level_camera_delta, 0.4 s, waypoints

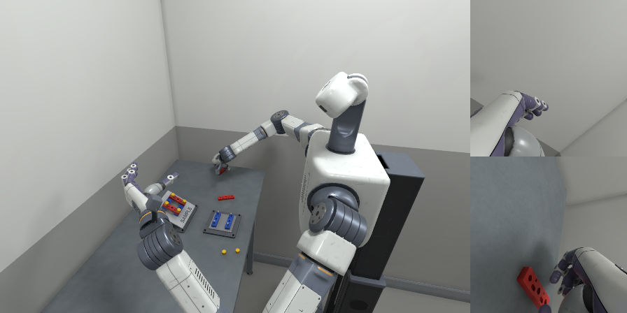R -69 765 1256, 31 82 48, -84 0 54, 18, tips 17 24 106, 17 70 108, 7 44 74, -10 40 66, -22 39 60. L -217 358 568, 19 -13 97, 98 14 -17, 96, tips 15 12 123, 21 -106 124, 4 -106 125, -13 -107 122, -28 -104 102. Camera 784, 0 48 88, 100 0 0

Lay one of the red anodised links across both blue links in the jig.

R499518499500500500501t500499500m500500500r500500500l500500500 L500500500
